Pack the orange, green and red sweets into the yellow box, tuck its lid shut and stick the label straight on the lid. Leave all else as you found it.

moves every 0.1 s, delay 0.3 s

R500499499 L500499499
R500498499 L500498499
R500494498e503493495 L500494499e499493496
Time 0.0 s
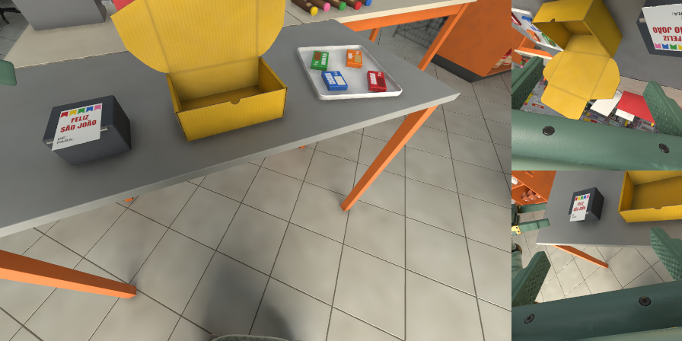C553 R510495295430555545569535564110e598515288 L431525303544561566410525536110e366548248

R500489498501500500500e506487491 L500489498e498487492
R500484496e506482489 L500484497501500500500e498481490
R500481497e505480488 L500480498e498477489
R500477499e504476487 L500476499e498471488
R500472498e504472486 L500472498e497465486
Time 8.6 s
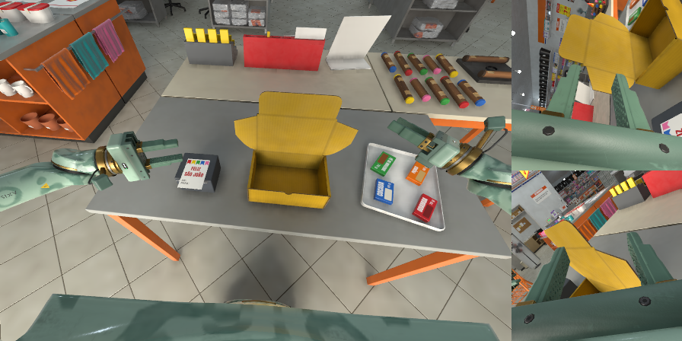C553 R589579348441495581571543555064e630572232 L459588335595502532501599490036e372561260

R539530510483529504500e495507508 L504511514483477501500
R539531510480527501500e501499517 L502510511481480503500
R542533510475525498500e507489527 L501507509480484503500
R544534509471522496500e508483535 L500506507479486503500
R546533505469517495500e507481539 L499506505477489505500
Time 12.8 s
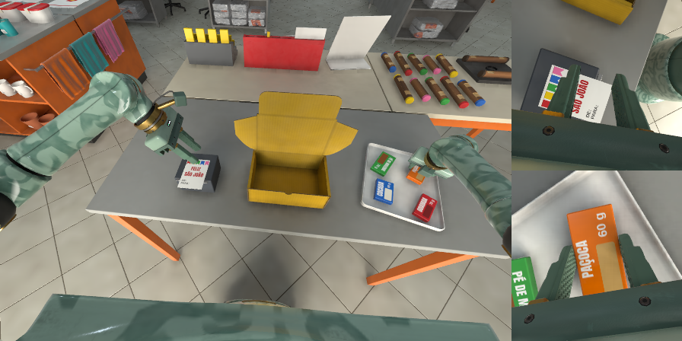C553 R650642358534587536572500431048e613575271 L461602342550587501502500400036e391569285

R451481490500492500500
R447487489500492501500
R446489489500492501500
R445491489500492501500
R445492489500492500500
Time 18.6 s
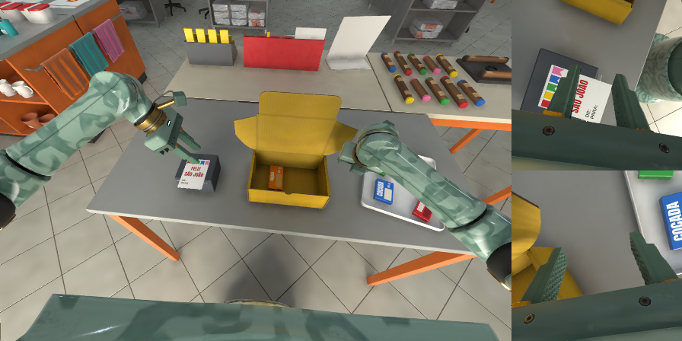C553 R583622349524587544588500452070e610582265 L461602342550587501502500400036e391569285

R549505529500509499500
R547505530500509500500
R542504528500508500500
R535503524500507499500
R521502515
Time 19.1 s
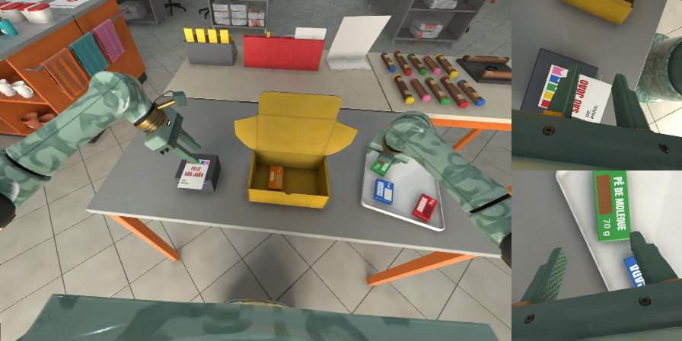C553 R610624361531587539579500438070e612577269 L461602342550587501502500400036e391569285

hold
hold
hold
hold
hold
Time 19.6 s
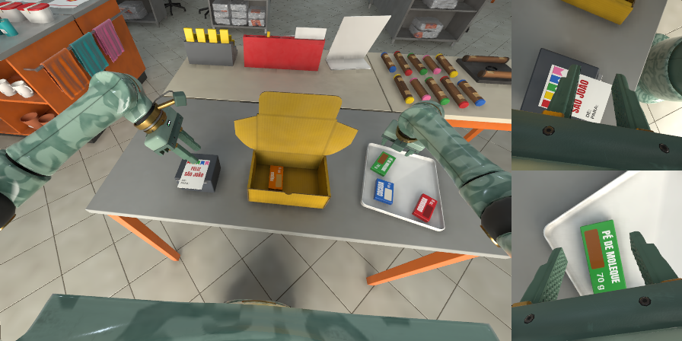C553 R625626371534587536572500431070e607573279 L461602342550587501502500400036e391569285

R501498493
R502498488
R502498490
hold
hold
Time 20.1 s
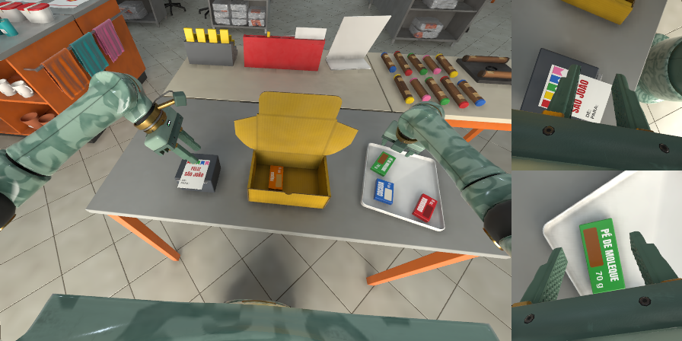C553 R625626369535587536573500431070e608573278 L462602342550587501502500400036e391569285

hold
R500512504
R499525508
R498533508
R498533505
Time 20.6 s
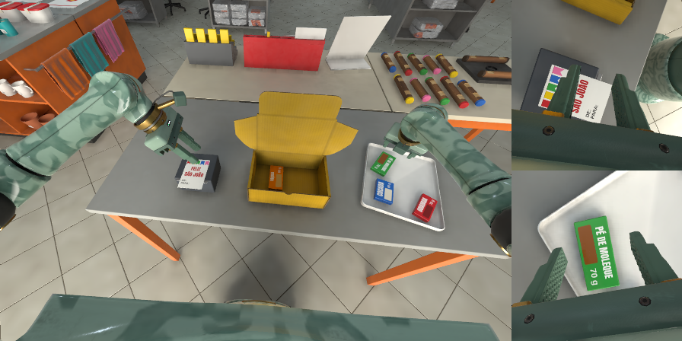C553 R625626368535587536573500431070e610574275 L461602342550587501502500400036e391569285

R499529501
R499522500
R500512500
hold
hold
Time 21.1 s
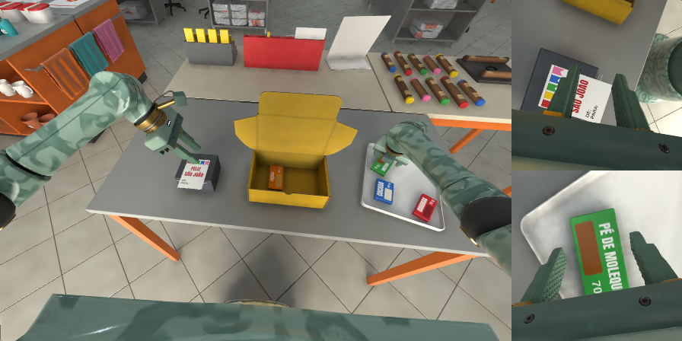C553 R625640371535587536572500431070e602576280 L461602342550587501502500400036e391569285

R499499499500500500479
hold
hold
hold
hold
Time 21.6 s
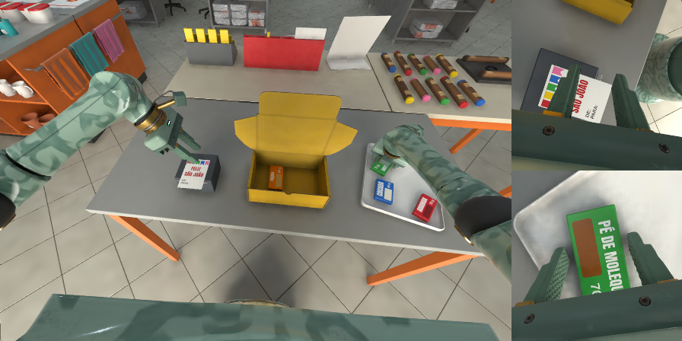C553 R625644371535587536572500431052e600576281 L461602342550587501502500400036e391569285

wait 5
R499484498501499500500
R496470496501498500500
R488465491500495501500
R478469484499492500500
R468474478500490500500
R461480473500489500500
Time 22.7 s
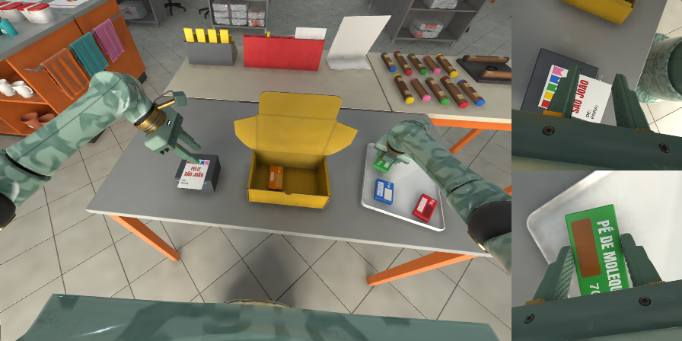C553 R623636370534586537574500433052e604576278 L461602342550587501502500400036e391569285

R457485470500489501500
R456488470499490501500
R455489471499490501500
R453491473499490500500
R451492475500490500500
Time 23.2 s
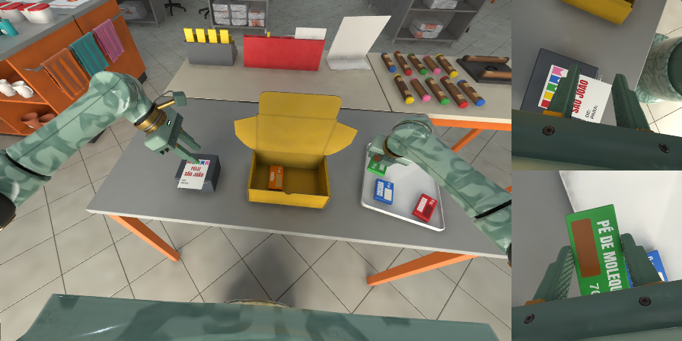C553 R605625357527586543585500447052e614578266 L461602342550587501502500400036e391569285

R450493478500490500500e491511499
R447493485499490501500
R446494492499490501500
R445495499500490500500
R445496504500490500500
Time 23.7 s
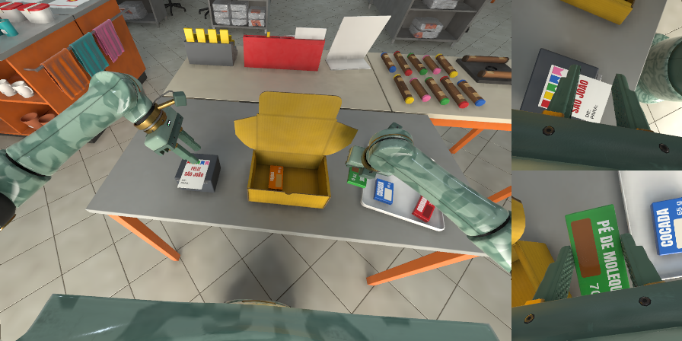C553 R583621346520586547592500461052e614581262 L461602342550587501502500400036e391569285

R446497509500491501500
R448497513500491501500
R455498515500492500500
R463498515500493500500
R478499510
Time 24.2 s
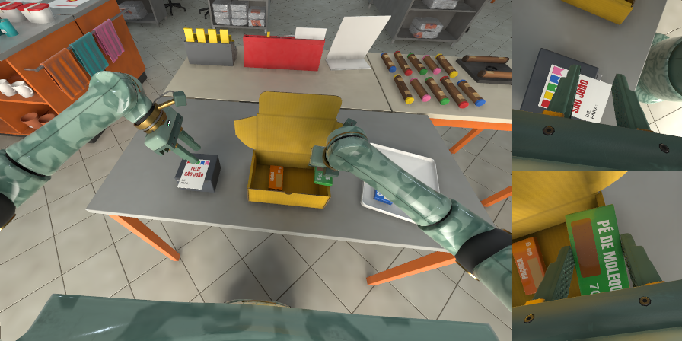C553 R552619347510587549598500479052e601586271 L461602342550587501502500400036e391569285

R492499504501498501500
hold
hold
R500517499
R499536499
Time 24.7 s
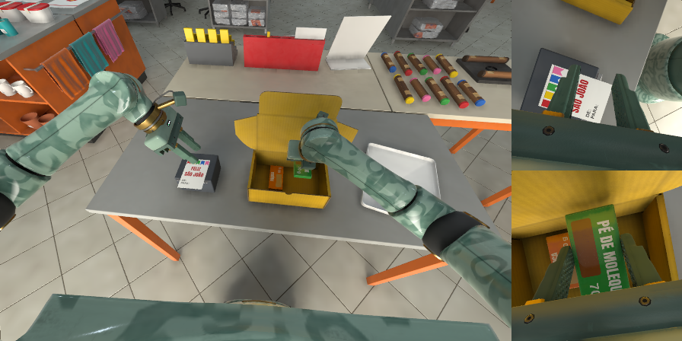C553 R539618352506587550599500488052e590586279 L462602342550587501502500400036e391569285

R498547499e494513489
R498547499
R499540498
R500529498
R500515499
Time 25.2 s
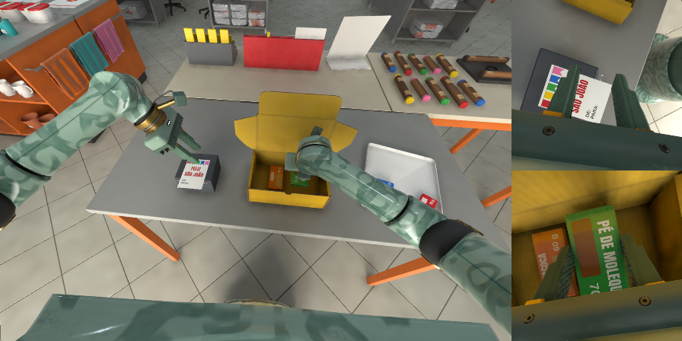C553 R539633352506587549599500487052e589589276 L461602342550587501502500400036e391569285

R500505499500500499511
hold
hold
R500499500
hold
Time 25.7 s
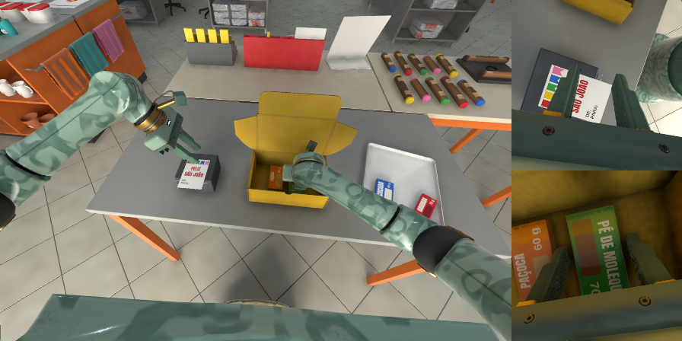C553 R539644352506586550599500487063e587592274 L461602342550587501502500400036e391569285

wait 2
R501483500
R502465499500501501500
R507455498500504501500
R514455495500507500500
R526462492500509500500
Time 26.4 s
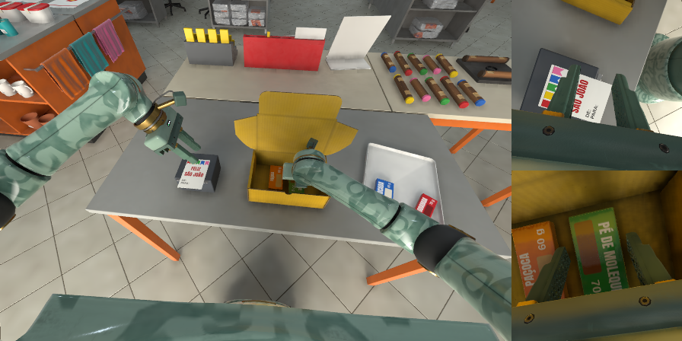C553 R539639352507586550599500487063e587591274 L461602342550587501502500400036e391569285

R537473488499510500500
R547485486499511500500
R553493485499511499495
R556498485500510499500
R556500485500509500500
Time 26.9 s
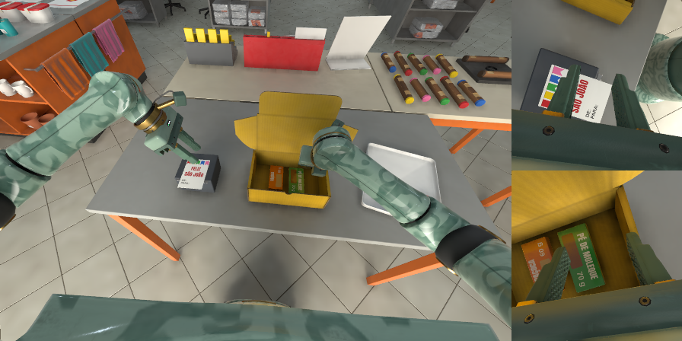C553 R551620348512587548597501474063e595588274 L461602342550587501502500400036e391569285

R555503485499509500500e532490473
R554504485499509500500
R554504485500509500500
R555504485500509499500
R555504485500509499500
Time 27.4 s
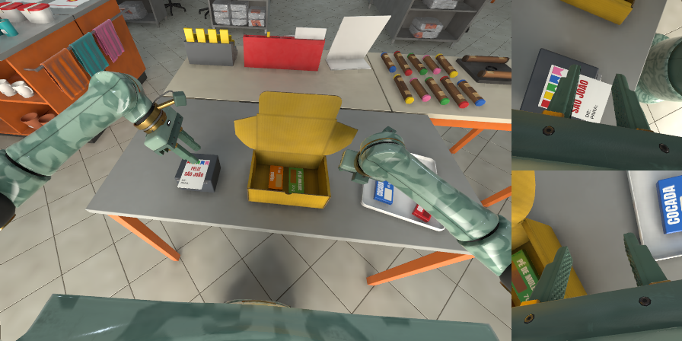C553 R577620341520587545591500459058e612584261 L461602342550587501502500400036e391569285

R555504486499509500500
R554504486499508500500
R554504485500508500500
R555505484500509500500
R553505485500508500500
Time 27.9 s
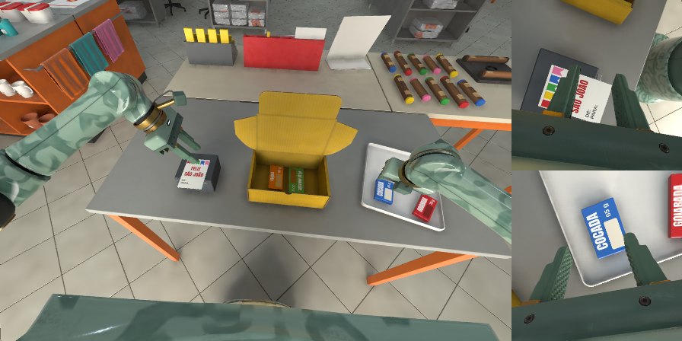C553 R608623332527587540583500444058e626574248 L461602342550587501502500400036e391569285

R548504487500508500500
R541503489499507499500
R525501493
hold
hold
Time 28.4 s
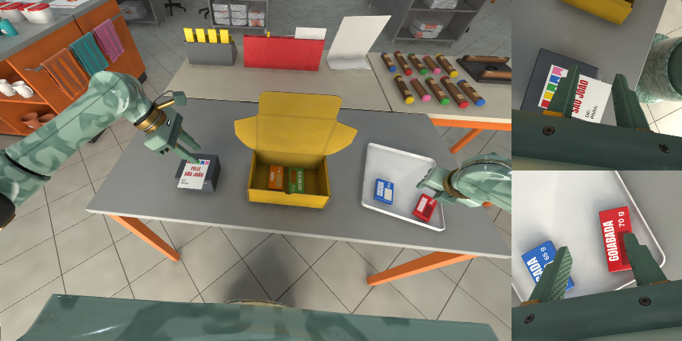C553 R634625325533587536574501432058e634561238 L461602342550587501502500400036e391569285

hold
hold
R500513499
R500526499e493517499
R500533499500499500500e491521500
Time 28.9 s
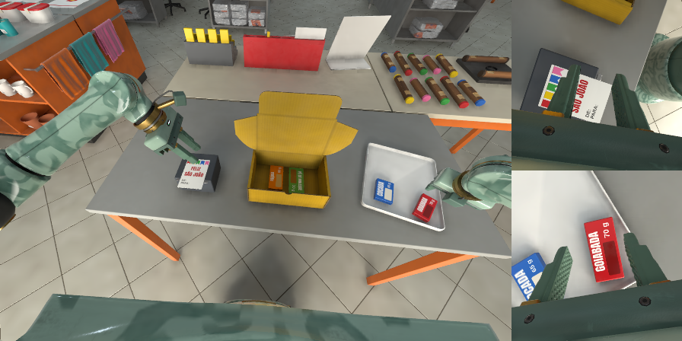C553 R638625324534587535572499431058e635559236 L461602342550587501502500400036e391569285

R500532499e491520501
R499528499
R499521499
R500511499
hold
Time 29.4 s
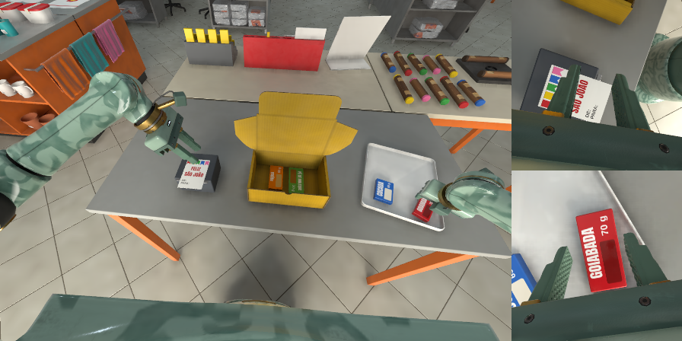C553 R639638324533588535573500431058e632567237 L461602342550587501502500400036e391569285

hold
R500500500500500500484
R500500500
hold
hold
hold
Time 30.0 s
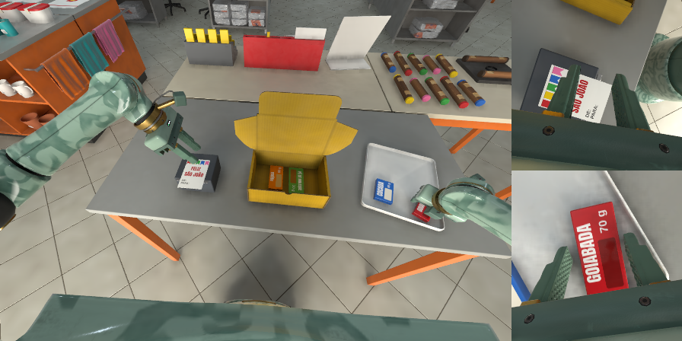C553 R639644324534587535573500431058e630570237 L461602342550587501502500400036e391569285

hold
R497484500500499500500
R492469502500498500500
R480464505500494500500
R466469508500491501500
R455476511500490501500
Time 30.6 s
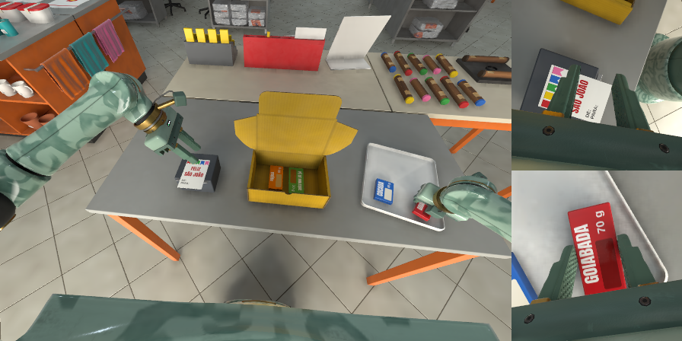C553 R638642324533587535573500432045e631569237 L461602342550587501502500400036e391569285

R449482513500490500500
R445487514500490500500
R443488514501490500500
R443490513500490500500
R444491513500491500500
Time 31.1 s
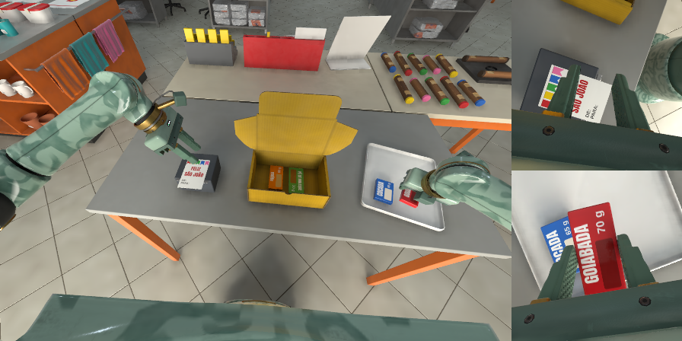C553 R617627329527588540583500445045e631567240 L461602342550587501502500400036e391569285

R444492513500491501500
R443493513500490501500e472522525
R443493513500490501500
R443494513501491500500
R444495514501491500500
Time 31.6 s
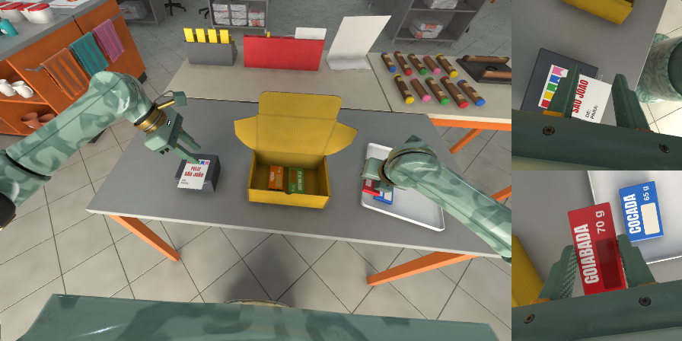C553 R588622336520588544592500460045e621578252 L461602342550587501502500400036e391569285

R444495515500491501500
R444496516500491501500
R445496517500491500500
R450497518500491500500
R460497517500493500500
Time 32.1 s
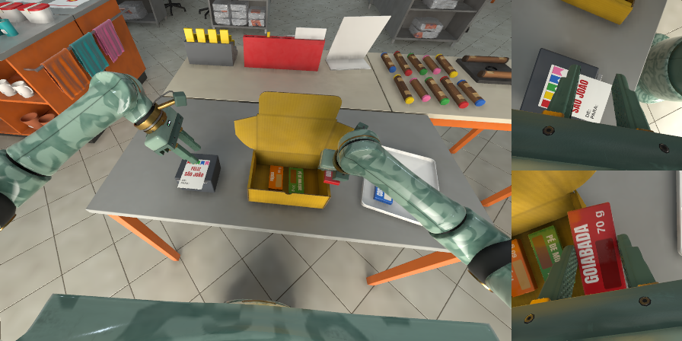C553 R561620343512587547597500475045e604586267 L461602342550587501502500400036e391569285

R477498510501496501500
R492499503501498501500
hold
hold
hold
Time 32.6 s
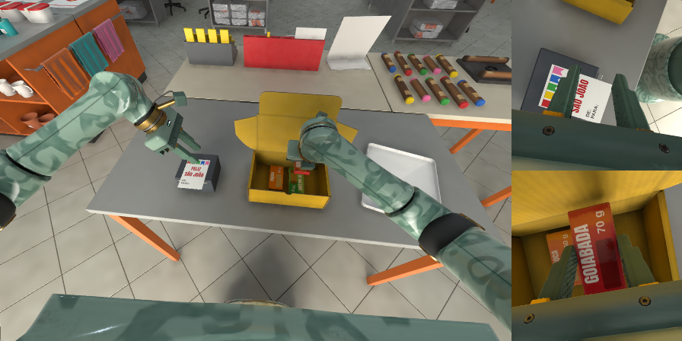C553 R539619352506587548599500487045e589587279 L462602342550587501502500400036e391569285

hold
R500515500
R500532499e497510492
R500542499e496512490
R500542499
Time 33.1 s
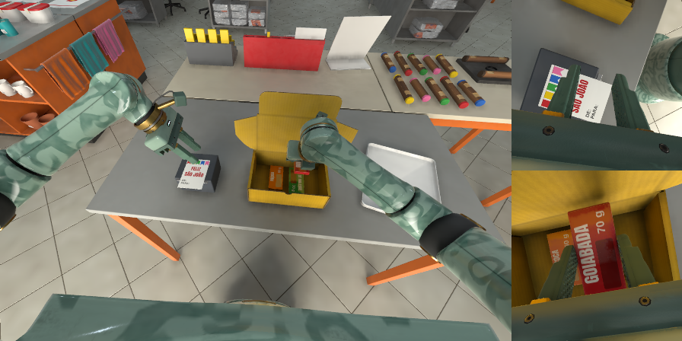C553 R539619352505587549599500488045e589587279 L461602342550587501502500400036e391569285

R500534499
R500524498
R500513499
R500505499500500500511
hold
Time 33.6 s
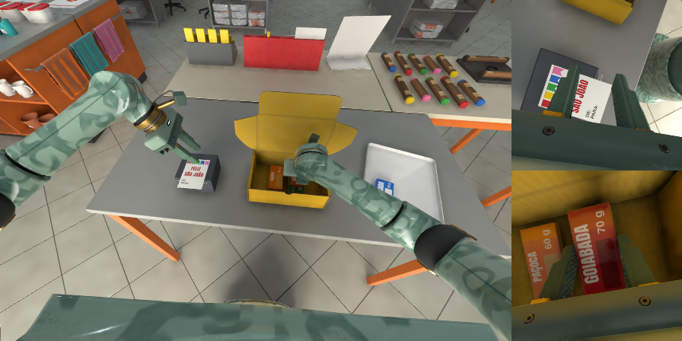C553 R539638352506587548599500488045e587591275 L461602342550587501502500400036e391569285

hold
R500499500
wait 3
R500486499497506503500
R500473498494512507500
R500466498493515509500
